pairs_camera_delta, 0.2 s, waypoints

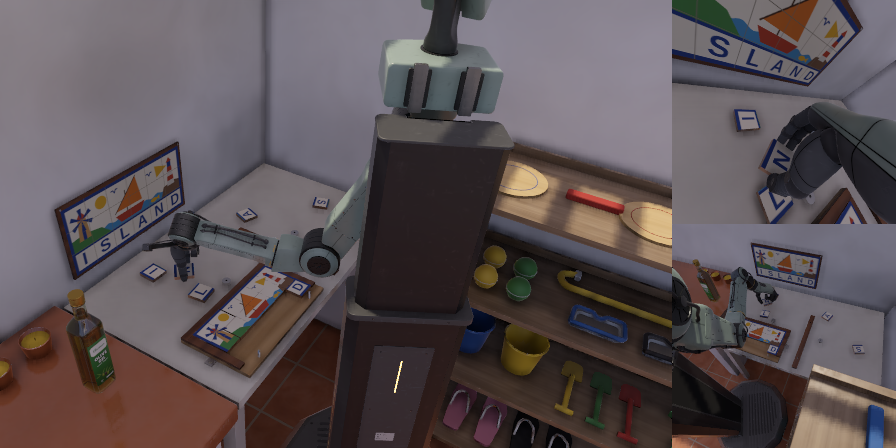R -441 126 1576, -8 81 59, -24 -59 77, 51, tips 20 20 149, 31 90 150, 9 90 150, -14 51 68. Base. Camera 1145, 8 -80 -59

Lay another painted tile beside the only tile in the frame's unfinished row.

position x=+31 y=+6 z=-4 rotation rx=+1.1 ry=-11.5 rz=-8.5 grip=-15 thumb thumb_x=+1 thumb_y=+12 thumb_z=-2 index index_x=-1 index_y=-7 index_z=-1 middle middle_x=+0 middle_y=-7 middle_z=-2 ring ring_x=+0 ring_y=-1 ring_z=+0 | base forward=+0 left=+0 turn_left=+0.0
